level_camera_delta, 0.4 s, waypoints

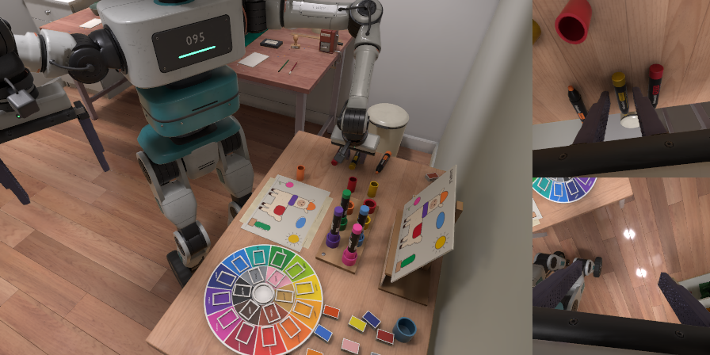R -377 423 438, 0 100 0, -81 0 -58, 128. L 274 727 832, 23 86 45, -89 0 46, 38. Base. Camera 759, -2 70 72, 100 2 0

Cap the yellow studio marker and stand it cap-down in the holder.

R500500500 L499514500499500501462 B500500500
